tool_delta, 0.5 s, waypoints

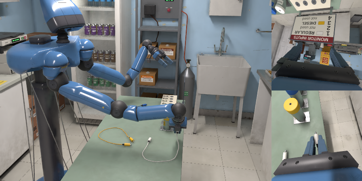R 244 753 1435, 9 82 57, 99 0 -16, 15. L 246 509 2024, 71 57 -42, 51 0 86, 94. Base. Camera 815, 0 34 94, 100 -1 0

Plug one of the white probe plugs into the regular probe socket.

R529501460500500500485 L459501471500500500500 B500500500
